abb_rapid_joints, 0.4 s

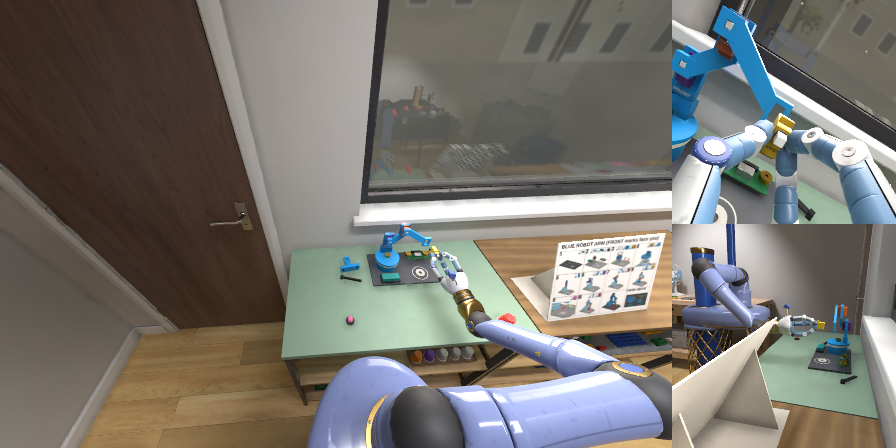R joints 93 80 45 110 95 52 -100, 540 -283 972, 99 11 10, 11 -99 2, 8, tips 0 -18 151, 6 6 145, -6 6 145. Torso joints 590. Base. Camera 24 144 1622, 75 -6 -66, -8 -100 0
MoveAbsJ [92.9,80.1,44.6,110.2,95.5,52.3,-99.8], vmax, fine, tool0;
g_MoveTo 7.6;
Set_thumb [0.0,-18.1,150.9];
Set_index [6.1,6.1,145.3];
Set_middle [-6.2,6.0,145.3];
Set_torso [590.1];
Set_base [0.0,0.0,0.0];

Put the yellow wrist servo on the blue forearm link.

MoveAbsJ [90.8,82.5,45.9,108.8,98.3,52.7,-102.7], vmax, fine, tool0;
g_MoveTo 0.0;
Set_thumb [0.0,2.5,141.7];
Set_index [-1.4,-5.6,138.5];
Set_middle [1.7,-5.7,138.2];
Set_base [-0.1,0.2,0.0];
